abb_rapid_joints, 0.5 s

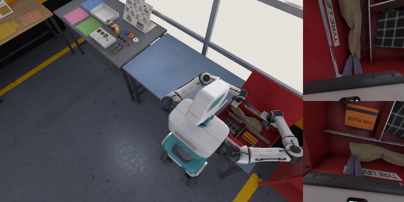R joints 102 52 -120 91 -90 61 -139, 540 -325 79, 19 0 -98, 3 100 0, 2. L joints 98 -9 -117 63 98 -64 -21, 541 -79 84, 22 -1 -98, -97 3 -22, 5. Torso joints 399. Base. Camera -379 -138 1489, 30 39 -87, 69 -72 -8
T_ROB_R: MoveAbsJ [102.2,51.8,-120.4,91.3,-90.0,60.8,-139.0], vmax, fine, tool0;
T_ROB_R: g_MoveTo 1.9;
T_ROB_L: MoveAbsJ [97.9,-9.0,-117.1,62.7,98.4,-63.8,-20.8], vmax, fine, tool0;
T_ROB_L: g_MoveTo 4.9;
Set_torso [399.1];
Set_base [0.0,0.0,0.0];

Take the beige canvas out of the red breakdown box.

T_ROB_R: MoveAbsJ [102.6,52.0,-120.3,91.5,-89.8,61.3,-139.1], vmax, fine, tool0;
T_ROB_R: g_MoveTo 5.0;
T_ROB_L: MoveAbsJ [99.3,-9.2,-118.4,63.5,99.7,-62.8,-20.4], vmax, fine, tool0;
T_ROB_L: g_MoveTo 0.0;
Set_base [-0.1,0.0,0.0];
